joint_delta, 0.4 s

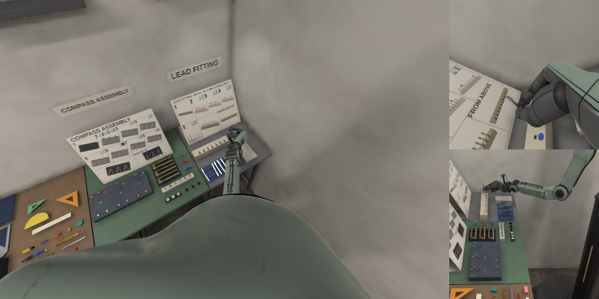R joints -10 11 76 -22 -20 104, 766 135 905, 68 62 -39, 64 -76 -10, 0, tips 20 45 148, 22 65 151, 8 53 80, -14 51 71. Torso joints 721. Base. Head 14 56. Camera 99 17 1689, 54 14 -83, 25 -97 0

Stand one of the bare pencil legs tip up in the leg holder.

R523523465530518462501t501507498i501493498m500501497r500501498 B500500500
